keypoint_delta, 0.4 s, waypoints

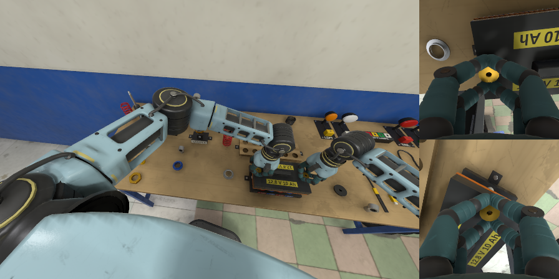R 385 540 209, 0 100 0, 37 0 -93, 0, tips 19 -4 130, 19 6 131, -19 7 131, -19 -4 131. L 199 542 231, 0 100 0, 97 0 -24, 0, tips 19 2 129, 19 -5 130, -19 -3 129, -19 4 129. Base. Camera 1447, 0 81 58, 100 0 0

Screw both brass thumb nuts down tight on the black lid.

R499499499521501497480501504t500514492i500479488m500477487r500522486 L499499500486500485516500514t500490495i500518490m500516490r500483490 B500500500
